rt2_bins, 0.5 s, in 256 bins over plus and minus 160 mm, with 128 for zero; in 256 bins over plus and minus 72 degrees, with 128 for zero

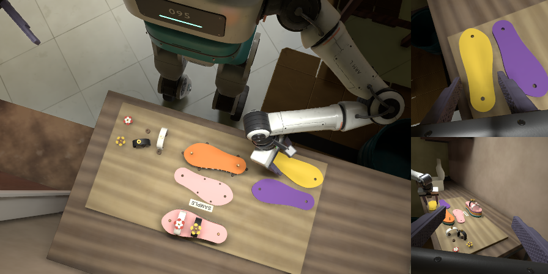R 327 -372 337, 52 84 -17, 84 -54 -10, 128. L 334 366 63, 11 50 -86, 97 -23 0, 70. Base. Camera 491 167 1072, -15 -5 -99, -29 96 -1

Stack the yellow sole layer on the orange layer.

0 128 128 128 128 128 128 0 128 128 109 128 128 128 196 128 128 128
